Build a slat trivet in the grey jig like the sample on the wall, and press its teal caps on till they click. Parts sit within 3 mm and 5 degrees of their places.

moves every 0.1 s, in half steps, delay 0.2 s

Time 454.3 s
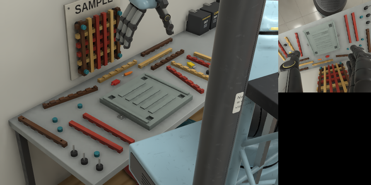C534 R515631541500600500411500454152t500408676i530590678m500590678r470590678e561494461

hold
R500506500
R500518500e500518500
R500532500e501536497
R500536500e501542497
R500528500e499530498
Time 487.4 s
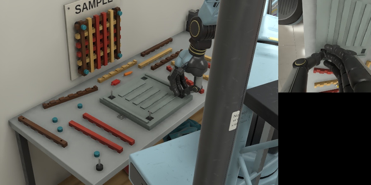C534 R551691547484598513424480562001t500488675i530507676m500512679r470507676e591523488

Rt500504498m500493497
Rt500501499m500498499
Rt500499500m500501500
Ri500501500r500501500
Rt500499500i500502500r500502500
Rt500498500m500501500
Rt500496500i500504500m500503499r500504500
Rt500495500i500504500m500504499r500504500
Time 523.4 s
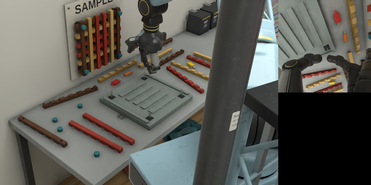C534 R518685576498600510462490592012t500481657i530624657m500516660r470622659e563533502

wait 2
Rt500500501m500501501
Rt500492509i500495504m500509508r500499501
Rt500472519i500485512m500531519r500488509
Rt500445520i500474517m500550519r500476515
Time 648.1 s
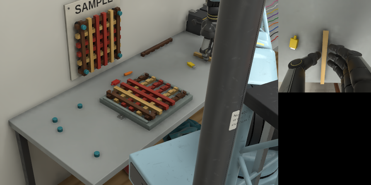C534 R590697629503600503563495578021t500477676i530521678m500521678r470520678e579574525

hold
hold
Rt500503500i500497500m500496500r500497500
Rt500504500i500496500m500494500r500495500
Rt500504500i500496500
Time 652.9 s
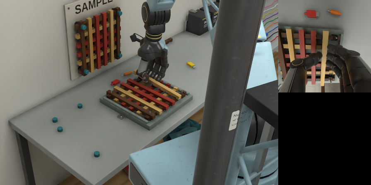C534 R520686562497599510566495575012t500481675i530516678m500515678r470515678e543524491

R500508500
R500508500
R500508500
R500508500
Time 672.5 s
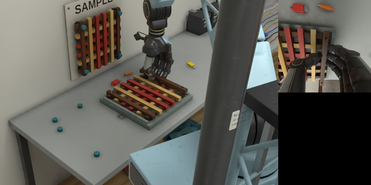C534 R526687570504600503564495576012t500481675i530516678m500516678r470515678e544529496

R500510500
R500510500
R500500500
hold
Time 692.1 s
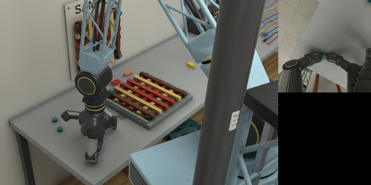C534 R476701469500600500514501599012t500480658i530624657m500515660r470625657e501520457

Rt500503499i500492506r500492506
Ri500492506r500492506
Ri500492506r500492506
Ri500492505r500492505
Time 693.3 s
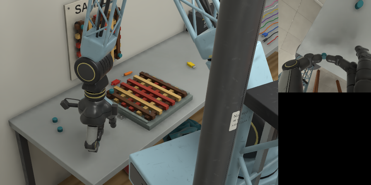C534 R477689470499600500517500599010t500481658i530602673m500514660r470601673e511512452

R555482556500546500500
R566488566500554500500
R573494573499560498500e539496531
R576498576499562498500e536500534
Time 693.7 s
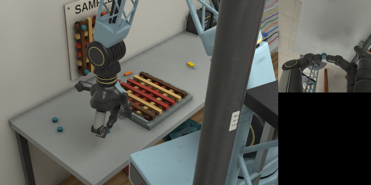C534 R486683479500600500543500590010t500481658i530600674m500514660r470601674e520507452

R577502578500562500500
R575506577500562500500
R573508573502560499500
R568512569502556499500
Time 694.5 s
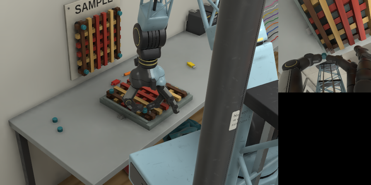C534 R515685507499600500595501531010t500481658i530600674m500514660r470601674e532509466

R512504509502510499500
hold
hold
hold
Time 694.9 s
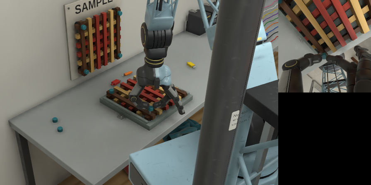C534 R520687512499600500599501516010t500481658i530600674m500514660r470601674e533511470

R498502501
R497504499499500498500
R496504498
R498504497
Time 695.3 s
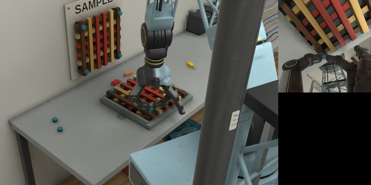C534 R520687512500600500599500516010t500481658i530600674m500514660r470601674e533511470

R499506498
R500508500
R498510501
R500510500
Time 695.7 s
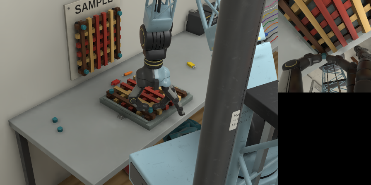C534 R520689512500600500599500516010t500481658i530600674m500514660r470601674e532512470

R500510500
R500510500
R500500500
hold
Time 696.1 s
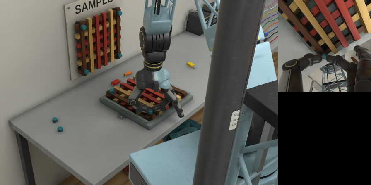C534 R520690512500600500599500516010t500481658i530600674m500514660r470601674e531513472

hold
hold
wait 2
R502502499
R502506499
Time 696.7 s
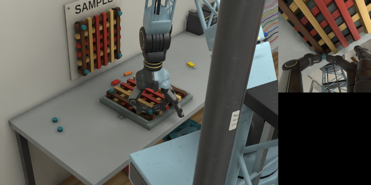C534 R520690512500600500599500516010t500481658i530600674m500514660r470601674e531513472

R500508500
R500510500
R500512500
R502514499
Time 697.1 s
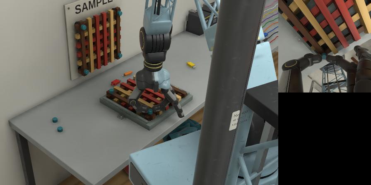C534 R520691512500600500599500516010t500481657i530600674m500514659r470601674e531514472

hold
hold
hold
R500510500
R500506500t500501500m500497499
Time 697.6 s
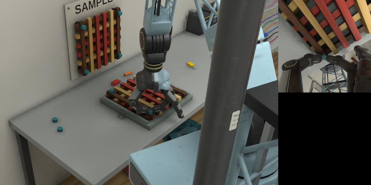C534 R520691512500600500599500516011t500481657i530600674m500514659r470601674e531514473

R502498499t500500499m500499500
R502494499t500499500m500501500
hold
Rt500498500m500502500
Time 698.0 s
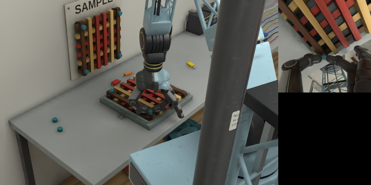C534 R520691512500600500599500516011t500480657i530600674m500514659r470601674e531514472

Rt500498500m500502500
Rt500495500m500505500
hold
Ri500509495m500505500r500509495
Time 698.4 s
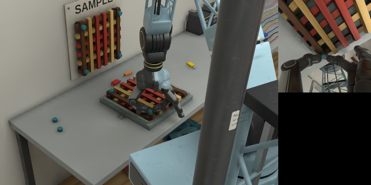C534 R520690512500600500599500516014t500479657i530600674m500516659r470601674e531513472

Rt500499501i500517490m500503501r500515490
R500492500t500499501i500519488m500504501r500515490
R500480500t500498501i500515490r500513490
R495466499i500509493m500503500r500510492
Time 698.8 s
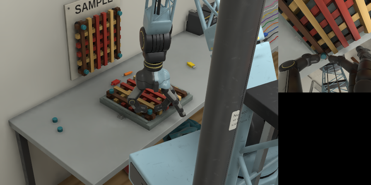C534 R520690512500600500599500516023t500475657i530608669m500521659r470609669e531513472

R486458499500498500500i500505496
R465462495500494500500m500501500
R437474490500492500500i500502498r500502498
R407488482499488498500
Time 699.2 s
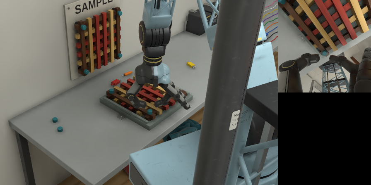C534 R518684512500600500599500516028t500474658i530623659m500524660r470623659e532510466

R383494478499484498500
R370498476500482500500
R368500475499482503500
R368506475499482503500e443522489
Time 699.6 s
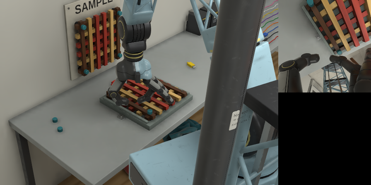C534 R501680509501600500597499525028t500473658i530624657m500524660r470624657e523509460

R368514475500482500500e439530494
R369522477500482500500e432538495
R372532475501482502500e427544498
R386540478499484503500e430548503
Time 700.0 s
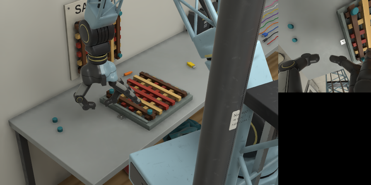C534 R473682504501600500593499537028t500473658i530625657m500524660r470625657e510514456

R404546482499488503500e439550506
R428542488501490502500e453544507
R457530493e469528506
R479516496e484514505
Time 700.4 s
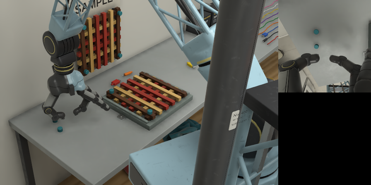C534 R448690500501600499588499547028t500473658i530625657m500524660r470625657e495524456

R493508500499500503500e498506504
hold
hold
hold
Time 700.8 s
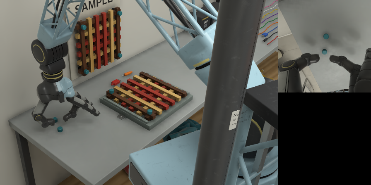C534 R442694499501600500587499550028t500473658i530625657m500524660r470625657e490529457

hold
R503506501
R503514501
R503526501501498502500
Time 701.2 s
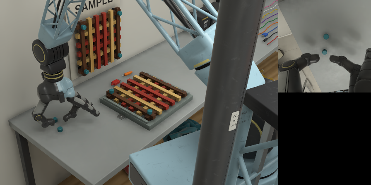C534 R442694499500600500587500550028t500473658i530625657m500524660r470625657e490529457

R500532500
R500528500
R500518500
R502510499
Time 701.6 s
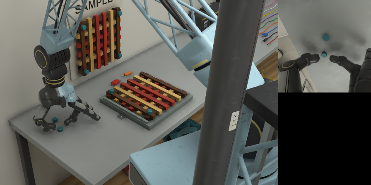C534 R442700499500600500586500551028t500473658i530625657m500524660r470625657e489532459

hold
R500500500
hold
Rt500502500m500499500
Rt500505500m500495500
Rt500505500
Rt500504500m500495500
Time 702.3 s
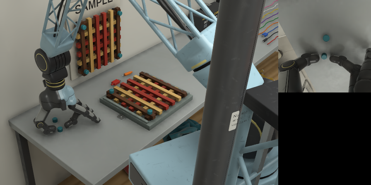C534 R442701499500600500586500551028t500473658i530625657m500524660r470625657e488533460

Rt500503500m500495500
Rt500503500m500495500
Rt500503500m500495500
Rt500504500m500495500
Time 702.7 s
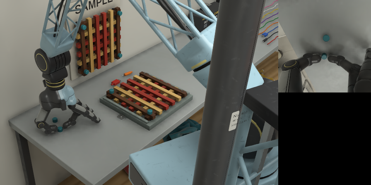C534 R442701499500600500586500551018t500478658i530625657m500519660r470625657e488533460

Rt500499500m500500501
Rt500501498i500498502m500498498r500498502
Rt500502498i500493506m500496497r500493506
Rr500493506
Rt500503499i500492506m500496499r500492506
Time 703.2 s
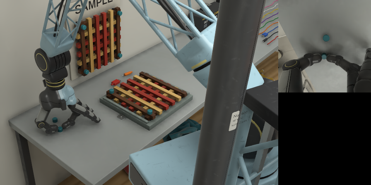C534 R442701499500600500586500551012t500480658i530625657m500515660r470624657e488533460

Ri500492506r500492506
Ri500492506r500492506
R500498500i500492505r500492505
R500488500i500493505r500492505
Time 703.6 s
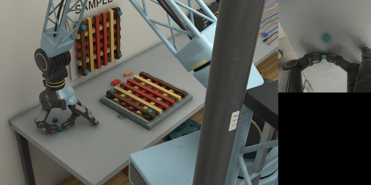C534 R442701499500600500586500551011t500480658i530615665m500514659r470615665e488533460

R500474500t500503499i500494504m500495498r500492505
R502450499i500495503r500492504
R504432502i500498501
R512430514
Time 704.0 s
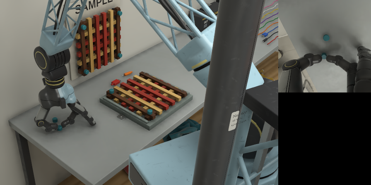C534 R442699499500600500586500551011t500480658i530607671m500514660r470606671e489531459

R527444531i500498501r500499501
R548460555
R566472575499500498500
R580482590
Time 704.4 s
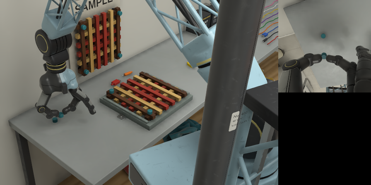C534 R445686502499600500586500550011t500480658i530604672m500514660r470600673e496523456

R583490595e550496554
R586494596i500498501e552500558
R587496598
R588500597
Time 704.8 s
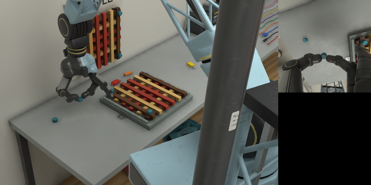C534 R461681519500600500586500551011t500480658i530603673m500514660r470600674e506521464

R586502596
R586502596
R586504596
R586508596
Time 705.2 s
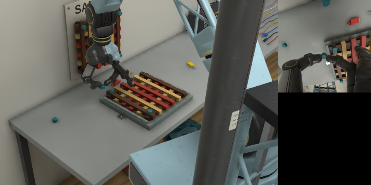C534 R479681539500600500586500551011t500480658i530601674m500514660r470600674e516523476

R586510596
R586514596e549530557
R584516592
R575518581
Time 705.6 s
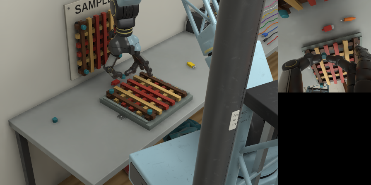C534 R497682559500600499586500551010t500480658i530601674m500514660r470600674e525528487

R559516565
R539514544
R525508527
R511504512
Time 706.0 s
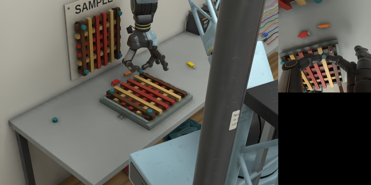C534 R513686576500600499586500550010t500480658i530601674m500514660r470600674e534535498

hold
R498500501502500499500
R500500500
hold
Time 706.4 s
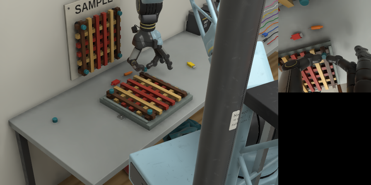C534 R516687579500600499586500550010t500480658i530601674m500514660r470600674e536537500

R499502498
R496506498498500501500
R496510498
R499510498
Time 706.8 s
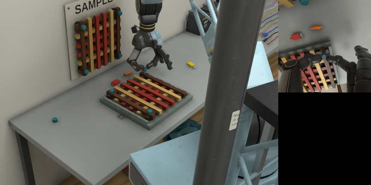C534 R516688579500600500586500550010t500480658i530601674m500514660r470600674e535537500

R499510498
R499510498
R500510500
R502510499
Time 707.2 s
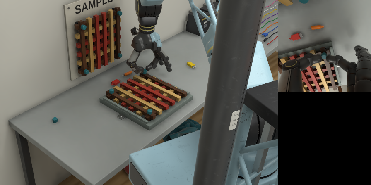C534 R515690579500600499586500550010t500480658i530601674m500514660r470600674e535538501

R500500500
hold
R500500500
hold
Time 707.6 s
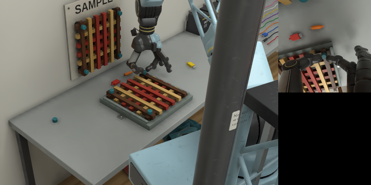C534 R515690579500600499586500550011t500480658i530601674m500514660r470600674e535539501

hold
hold
R502502499
R500506500
R500508500
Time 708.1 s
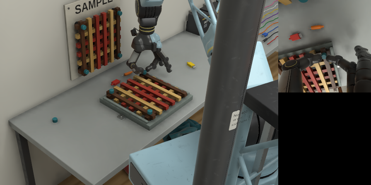C534 R515690579500600499586500550011t500480658i530601674m500514660r470600674e535539501

R500510500
R502512499
R502514499
hold
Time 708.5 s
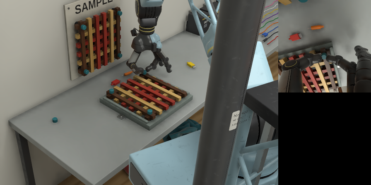C534 R515691579500600499586500550011t500480658i530601674m500514659r470600674e535539501

hold
hold
R500502500t500502500i500499500m500496499
R500496500t500501500m500498500
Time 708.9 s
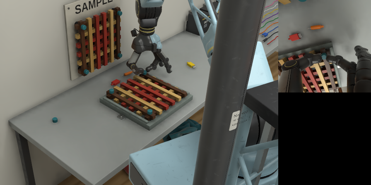C534 R515691579500600499586501550011t500480657i530601674m500514659r470600674e535539502

R500496500t500500499i500501500m500501500
Rt500499500i500501500
Rm500502500
Rt500497500i500506496m500505500r500507496
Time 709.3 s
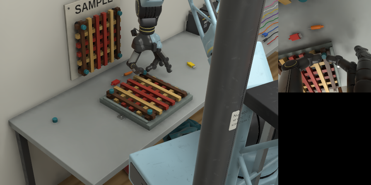C534 R516690579500600499586500550011t500480657i530601674m500514659r470600674e535539501

Rt500495500i500514491m500507500r500516490
Rt500496500i500516490r500516490
Ri500515489m500504501r500515489
R500498500t500500501i500510492m500501501r500510492
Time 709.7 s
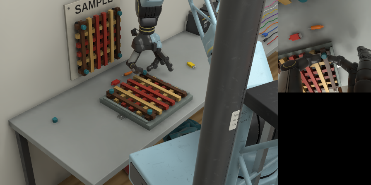C534 R515690579500600499586500550020t500477657i530610668m500520659r470610668e535539501

R500488500t500498501i500507494m500503501r500507494
R502476499r500504496
R512464489t500498500i500502498m500502500r500503498
R517460478
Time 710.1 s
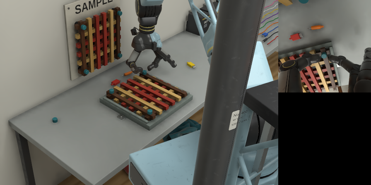C534 R515689579500600499586500550025t500475658i530623658m500523660r470622659e535538501

R503466466500498500500
R477476456
R445486442499496498500
R424490433
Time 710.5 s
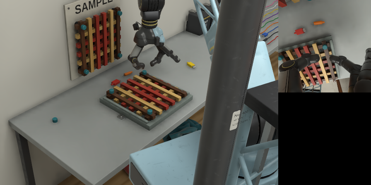C534 R517682574500600500586501551027t500474658i530624657m500524660r470625657e537531496

R408494426500496500500
R401496425500496500500
R400498424500494500500
R399500425e456492463
